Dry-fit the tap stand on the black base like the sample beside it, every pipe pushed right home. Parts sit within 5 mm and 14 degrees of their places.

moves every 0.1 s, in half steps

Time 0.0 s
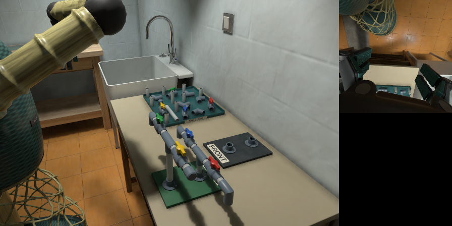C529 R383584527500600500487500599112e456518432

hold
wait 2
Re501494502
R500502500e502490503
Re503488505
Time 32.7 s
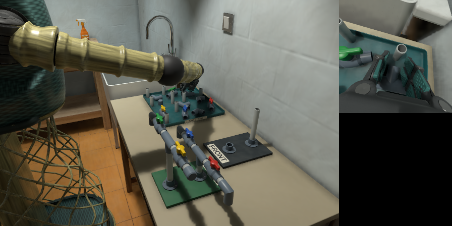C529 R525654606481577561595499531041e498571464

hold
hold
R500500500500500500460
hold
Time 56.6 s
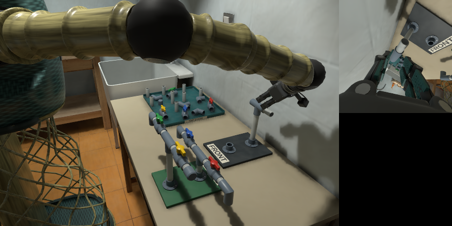C529 R589597455488569571415529457036e496517362

R441484596491468485500e514470536
R438496595491468485500
R439500592492470486500
R438506595492470486500
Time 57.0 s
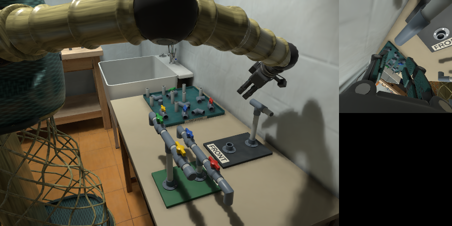C529 R576596476480575563431535437047e499511370

R438510600492468486500
R440514599492468486500
R441514596492470486500
R440516594491470485500
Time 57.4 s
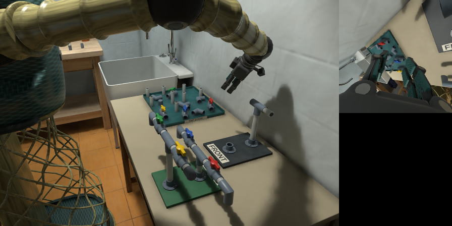C529 R563599496475581553451537421047e503506384

R441516596491470485500e517486576
R441520596492470486500
R441522596492468486500
R442524595493468484500
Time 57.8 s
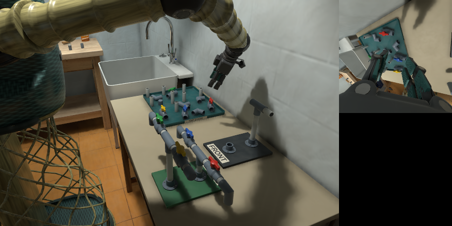C529 R551603517473587541475535410047e507503402

R441524593493470484500
R441524593492470486500
R443524592492470486500
R444528594493470484500
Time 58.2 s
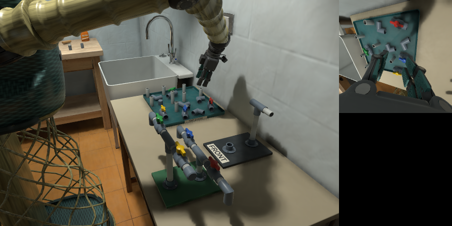C529 R539609537475592530500531405047e508501423

R444530594493470484500e494500604
R443530592492470486500e491508606
R442532590492470486500e486508609
R445534591493470484500e480510612
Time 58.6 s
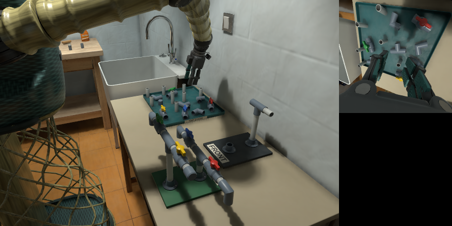C529 R527615557480596518525523406047e506502447

R445536591493468484500
R445538591493468484500
R446538588494470485500
R446542588494470485500
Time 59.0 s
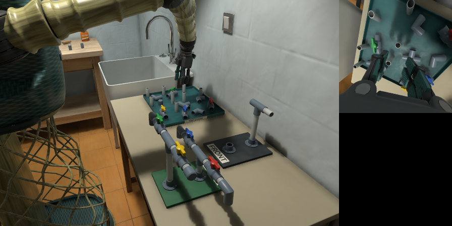C529 R515623576488599509549514414047e499506471

R447548587491470485500
R452550580491472485500e454540599
R459552568495476487500
R470548548497482490500
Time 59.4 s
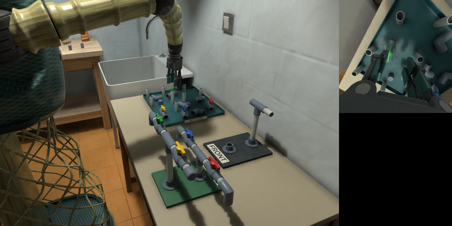C529 R506633592496600501565504424047e490514492

R484538528499488494500
R492524514500494496500
hold
hold
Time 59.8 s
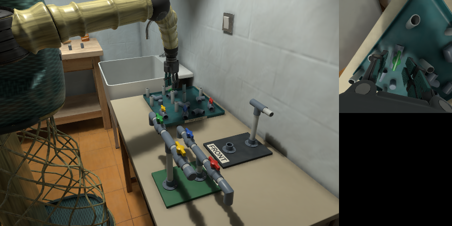C529 R502640598500600499571500430047e486518498

hold
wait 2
R500500500
hold
hold
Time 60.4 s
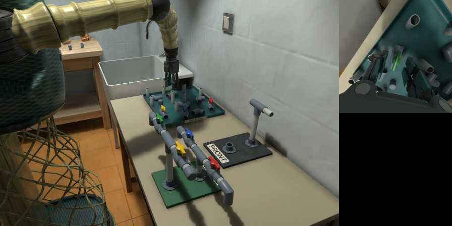C529 R502640598500600500571500429047e487518498

R502524496
R502546496
R501556497499498498500
R500550500
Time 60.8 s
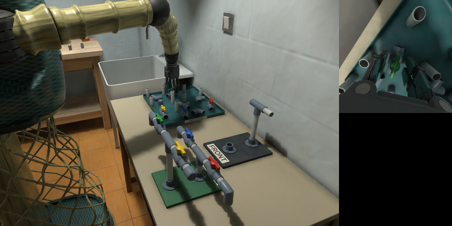C529 R503649597500600499571499430047e486524499

R497544499
R500532500
R500520500
hold
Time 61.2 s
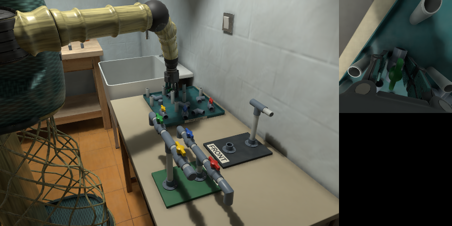C529 R503655597500600499571499430047e485529501

hold
R500498500502500499460
R500498500500500500460
R500500500500500500460
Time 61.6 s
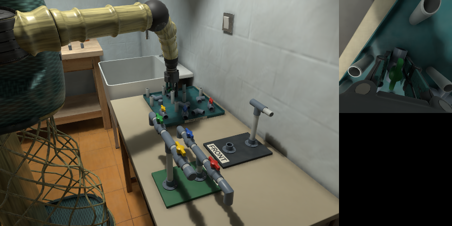C529 R503655597501600499571499430033e485529501

R500500500500500500490
R500500500500500500490
R500500500500500500490
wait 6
R502500499
hold
hold
hold
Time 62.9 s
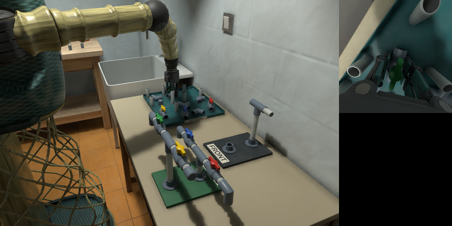C529 R503655597501600500571499430033e485529501

R500476500
R501450497500502500500e508464486
R507424489500508500500e515448475
R515412475501516502500e518430464
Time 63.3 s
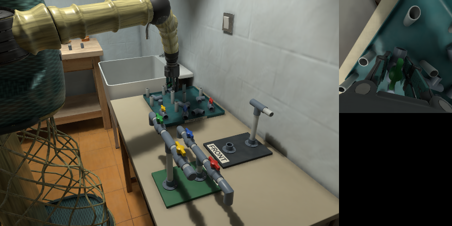C529 R504644595501600500568499427033e487522498

R527408456499522503500e521420453
R534414440499528503500e525424441
R541422429499530503500
R547430423498532501500
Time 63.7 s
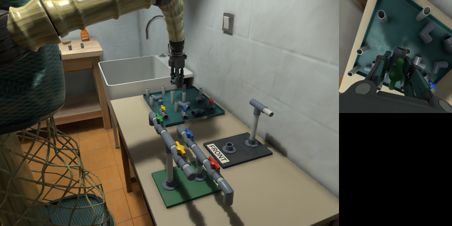C529 R512626582500600500552500415033e492505486

R550438416498532501500
R551444414498530501500
R552448411499530503500
R553450410499532503500e517456420
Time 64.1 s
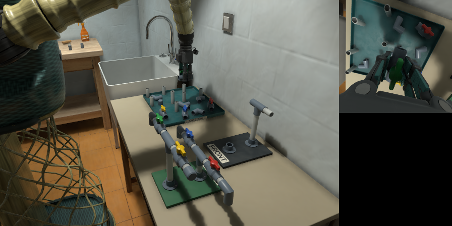C529 R523614564499600500532501405033e495491470

R555454409498532501500e515460419
R555460409498530501500
R555460409500530500500
R554462407500532500500
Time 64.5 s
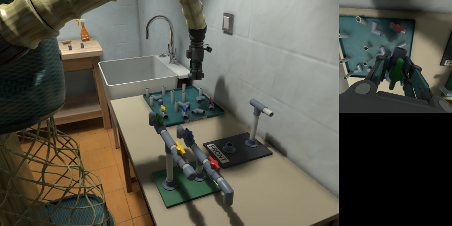C529 R535605544499600501509501400033e498483453

R556464406498532501500
R558468405498530501500
R556470406500530500500e503482426
R556472406500530500500
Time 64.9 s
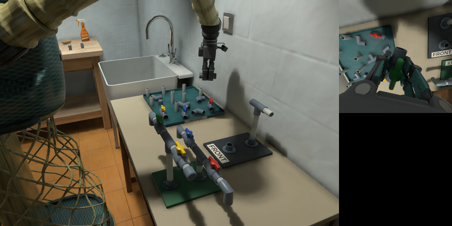C529 R547599524499600501486501401033e498476437

R556474406498530501500
R558476405498530501500
R558478405500530500500
R557480403500530500500e499496436
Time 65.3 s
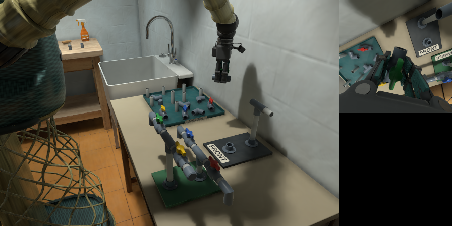C529 R559594503498600502464501407033e498474423

R558482402500532500500
R558486402498530501500
R559488404498530501500
R558490405500530500500
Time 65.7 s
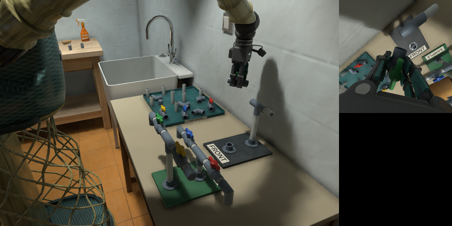C529 R572591482498600502443501418033e497474410

R558494405500530500500e499512452
R558498402500530500500e501516455
R559504404500532500500e503518461
R558508405498532501500e505524465
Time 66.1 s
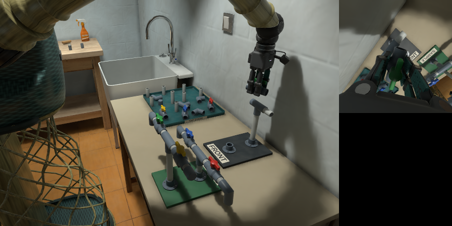C529 R584591461498600503426501433033e498477400

R556516406497530499500
R557524408499530498500
R554538414500530500500
R549552422500530500500
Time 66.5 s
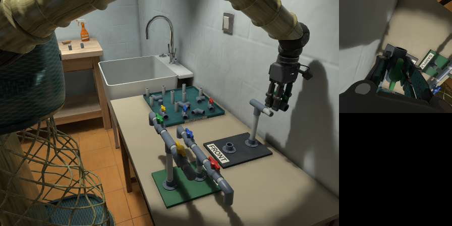C529 R596598441497600503413499451033e500485395

R536568444499526498500
R523572468499522498500
R510558489499514498500
R503538501499508498500
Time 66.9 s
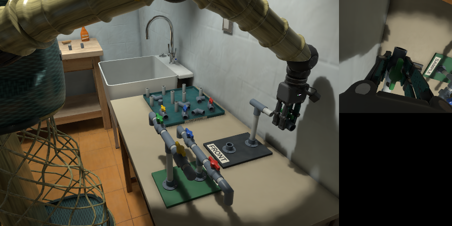C529 R601612435498600503407500464033e503495396

R498518504
R497504502500502500500
R498498501
hold
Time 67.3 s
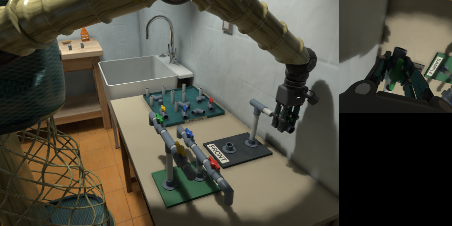C529 R601614435499600503406500466033e504496396

hold
hold
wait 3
R498496501
R497496502
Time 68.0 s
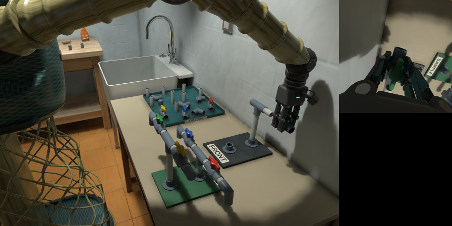C529 R601613435499600503406500465033e504496396

hold
R498498501
hold
R498498501
R493492509500498500500
R489484516
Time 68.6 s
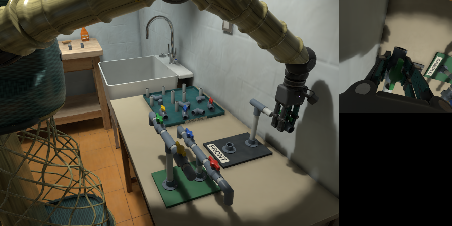C529 R600613436498600503406500465033e504495396

R489486521e497488502
R491492520e499494503
R493498516e500498504
R497498514e499496505
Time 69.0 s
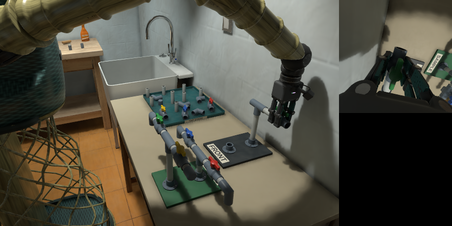C529 R598611439499600503406500465033e503493397

R496498509e500498504
Re500500500
hold
hold
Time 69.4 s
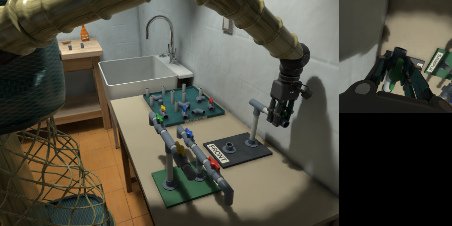C529 R598611440498600503406500465033e503493397

hold
hold
hold
R496496505496500498500
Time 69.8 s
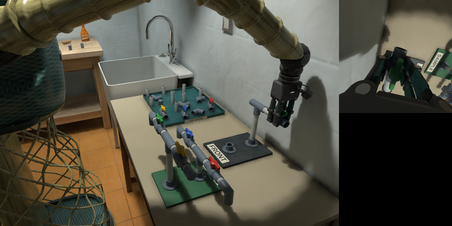C529 R598611440499600503406500465033e503493397

R494494510493502497500
R494492517493502497500
R492494521493500497500
R491494524495498499500
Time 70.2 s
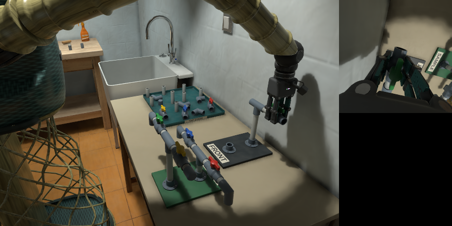C529 R596610444501600498406500465033e503490401

R492496521495498499500
R495496515495498499500
R496496509495500499500
R497496507
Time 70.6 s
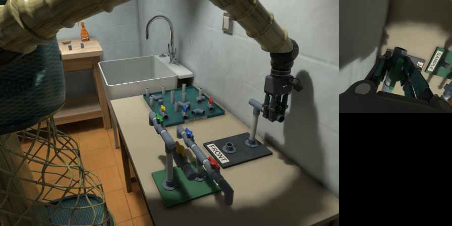C529 R596610446502600494406500465033e503488406

R497498507497500499500
R499498505
hold
hold
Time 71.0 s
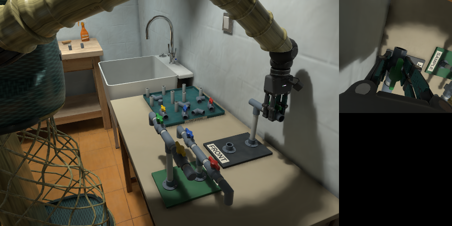C529 R596610447502600494407500464033e503488407

R499500503503500501500
R498502501505500501500
R500504500508500502500
R501504497509500504500
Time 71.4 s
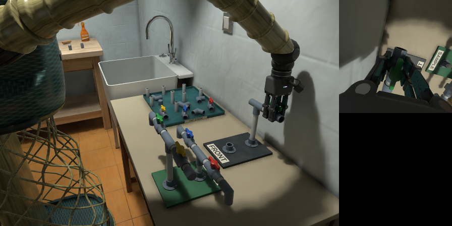C529 R596610447501600498407500465033e503489405

R501504497509500504500
R499504498508500502515
R499504498505500501500
R498502497
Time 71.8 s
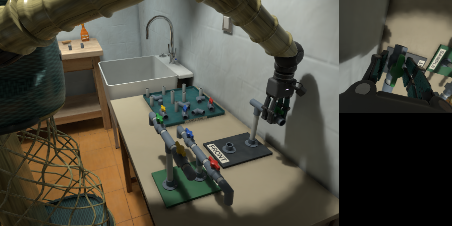C529 R596611446499600503407500464048e503492401

R499500498503500501500
hold
R498498501500500500500
hold
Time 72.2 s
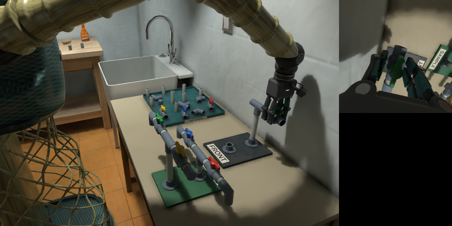C529 R596611446499600504407500464048e503492400

hold
R499500503
hold
hold
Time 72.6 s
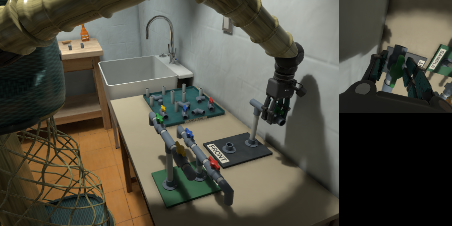C529 R596612446499600504407500464048e503492400

hold
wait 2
R501476502
R499450503
R493426509498496497500
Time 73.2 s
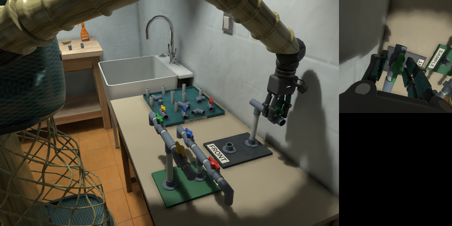C529 R596607446499600504407500464048e502489400

R482418517496490493500
R467422538494482490500e470430501
R449436558490476487487e468424512
R437456575489472486500
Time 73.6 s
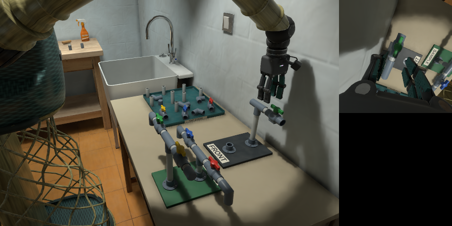C529 R590591453506600500412505453046e496475400

R431476583490472483500
R427496585490472483500
R426506583491472485500
R428516582491472485500e475456575
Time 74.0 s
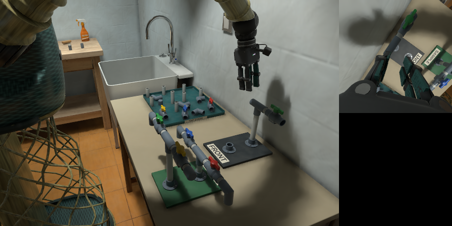C529 R575589471519598495425512435035e490460413

R429520584491474485500e475462587
R428524587491474485500
R430526586491472485500
R429530584489472486500
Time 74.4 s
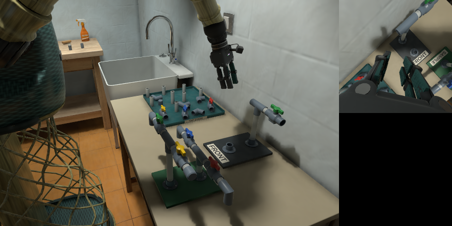C529 R562593487531595493439514422035e483452435

R430532581491472485500e453478640
R430536579491472485500e456490629
R432538580491472485500e458502621
R432542580490474483500e448510631
